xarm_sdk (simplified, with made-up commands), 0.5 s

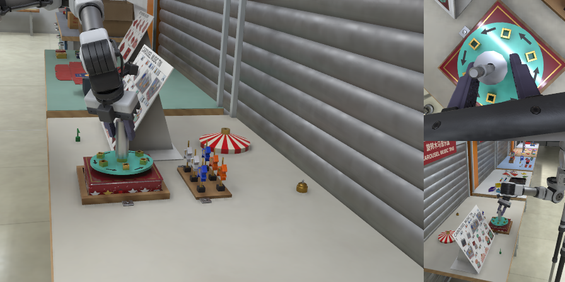R 642 -59 135, 27 41 -87, 83 -56 0, 39. Base. Camera 496 -1214 509, 29 90 -31, 96 -28 7
arm.set_servo_cartesian([642.1, -58.7, 134.7, 179.8, -29.4, 56.3])
arm.set_gripper_position(300)
base.move(0.0, 0.0, 0.0)

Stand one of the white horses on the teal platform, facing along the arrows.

arm.set_servo_cartesian([629.5, -82.9, 157.2, 180.3, -29.2, 57.1])
base.move(-0.1, 0.0, 0.0)
